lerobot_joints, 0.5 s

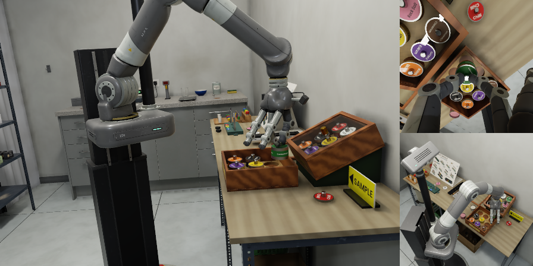R joints -39 32 12 100 -24 57 120, 430 419 155, 1 0 -100, 18 -98 0, 6, tips 0 -16 175, 30 126 156, 0 14 177, -30 126 155. Torso joints 827. Base. Camera 1204 -307 439, -85 47 -23, 50 87 -8
{"j1.pos": -39.2, "j2.pos": 32.2, "j3.pos": 12.3, "j4.pos": 99.6, "j5.pos": -24.3, "j6.pos": 57.2, "j7.pos": 120.2, "grip.pos": 4, "thumb_x.pos": 0.0, "thumb_y.pos": -15.7, "thumb_z.pos": 174.6, "index_x.pos": 30.3, "index_y.pos": 125.8, "index_z.pos": 155.8, "middle_x.pos": 0.0, "middle_y.pos": 14.1, "middle_z.pos": 177.2, "ring_x.pos": -30.3, "ring_y.pos": 126.4, "ring_z.pos": 155.3, "t1.pos": 826.6, "forward.pos": 0.0, "left.pos": 0.0, "turn_left.pos": 0.0}

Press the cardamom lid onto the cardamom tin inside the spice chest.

{"j1.pos": -40.0, "j2.pos": 35.6, "j3.pos": 11.5, "j4.pos": 100.5, "j5.pos": -23.7, "j6.pos": 52.0, "j7.pos": 122.6, "grip.pos": 0, "thumb_x.pos": 0.0, "thumb_y.pos": 10.8, "thumb_z.pos": 160.7, "index_x.pos": 30.3, "index_y.pos": 125.9, "index_z.pos": 155.7, "middle_x.pos": 0.0, "middle_y.pos": -27.8, "middle_z.pos": 151.4, "ring_x.pos": -30.3, "ring_y.pos": 126.7, "ring_z.pos": 155.6, "t1.pos": 826.6, "forward.pos": 0.0, "left.pos": 0.0, "turn_left.pos": 0.0}
